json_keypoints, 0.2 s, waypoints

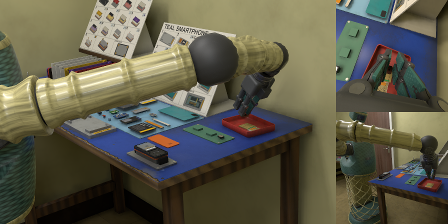R 876 86 67, -14 57 -81, 97 24 0, 14. Base. Camera 61 -1441 645, 32 89 -32, 93 -36 -6
{"arm": {"points": [893.2, 17.5, 164.5, 859.6, 81.7, 67.4, 892.7, 89.9, 67.3]}, "base": [0.0, 0.0, 0.000]}

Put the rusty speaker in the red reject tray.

{"arm": {"points": [893.9, 17.6, 162.7, 863.4, 82.5, 65.4, 891.9, 89.5, 65.5]}, "base": [0.1, 0.0, 0.000]}
